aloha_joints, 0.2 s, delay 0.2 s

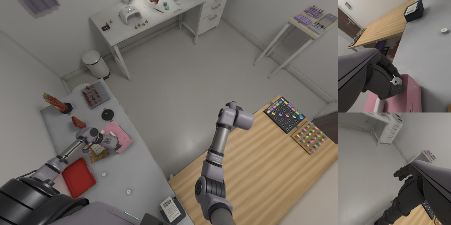R joints 20 -12 81 -12 -64 2, 597 -185 315, 0 0 -100, 100 0 0, 96, tips 15 -12 123, 26 105 124, 5 106 125, -16 106 122, -40 102 103. L joints -28 38 89 80 -63 -101, 179 396 132, -1 0 -100, -16 99 1, 16, tips 15 -29 124, 22 -59 125, 5 -60 125, -12 -41 57, -27 -39 52. Torso joints 745. Base. Camera 212 21 1052, 34 14 -93, 38 -93 0
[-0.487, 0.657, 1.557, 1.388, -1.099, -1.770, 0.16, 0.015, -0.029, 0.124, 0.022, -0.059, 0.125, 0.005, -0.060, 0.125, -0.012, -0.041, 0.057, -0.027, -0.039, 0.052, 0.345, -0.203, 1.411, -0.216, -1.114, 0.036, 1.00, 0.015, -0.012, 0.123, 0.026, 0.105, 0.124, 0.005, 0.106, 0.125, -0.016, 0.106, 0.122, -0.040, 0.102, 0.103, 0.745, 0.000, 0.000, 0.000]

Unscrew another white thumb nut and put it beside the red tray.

[-0.715, 0.619, 1.705, 1.224, -0.476, -1.010, 0.01, 0.016, -0.044, 0.121, 0.021, -0.052, 0.123, 0.005, -0.052, 0.122, -0.012, -0.042, 0.056, -0.027, -0.040, 0.051, 0.344, -0.205, 1.410, -0.218, -1.113, 0.036, 1.00, 0.015, -0.012, 0.123, 0.026, 0.105, 0.124, 0.005, 0.106, 0.125, -0.016, 0.106, 0.122, -0.040, 0.102, 0.103, 0.745, 0.000, 0.000, 0.000]
